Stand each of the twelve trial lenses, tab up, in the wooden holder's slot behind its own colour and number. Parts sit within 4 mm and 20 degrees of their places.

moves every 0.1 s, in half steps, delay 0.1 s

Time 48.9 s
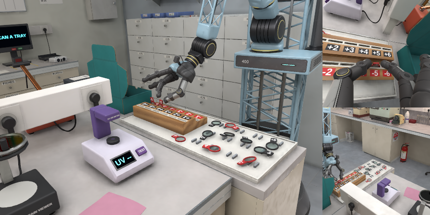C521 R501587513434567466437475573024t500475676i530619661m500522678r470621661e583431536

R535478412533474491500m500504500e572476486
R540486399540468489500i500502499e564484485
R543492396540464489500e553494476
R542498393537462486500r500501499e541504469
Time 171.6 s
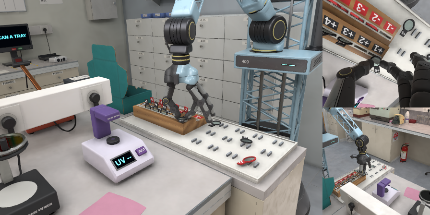C521 R515588464500600500594500465014t500482676i530599674m500519678r470600674e561444539

R506508499506490499500
R504512498
R501508498502496501500t500503498i500501499r500501499
R500504500t500501499i500507496m500497499r500507496
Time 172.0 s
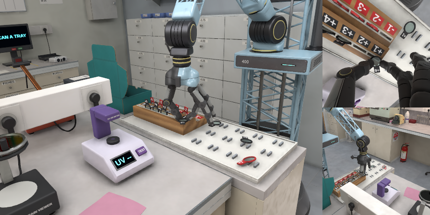C521 R516590464500600503595501470014t500482676i530599674m500519678r470600674e561446538

R500500500500500500500t500496500i500516490m500502500r500516490
Rt500493500i500522485m500505500r500519487
Rt500492501i500518487m500505501r500516489
Ri500511491r500512491
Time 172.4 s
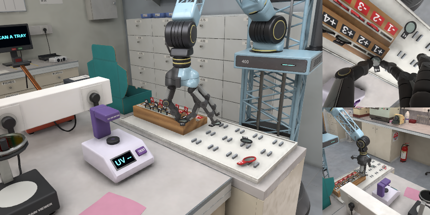C521 R516590464500600503595501470020t500478675i530616664m500521677r470615664e560446538

Rt500497500i500506495r500507494
Ri500503498
hold
R500492500
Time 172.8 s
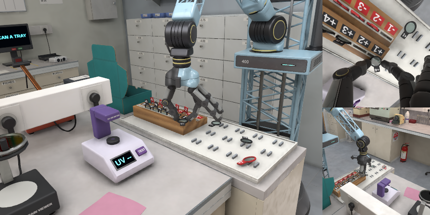C521 R516590464500600503595501470026t500474676i530625656m500524678r470624657e560446538

R500486500503500500500
R499486494513496497500
R498494486526492493500
R496502473540490491500
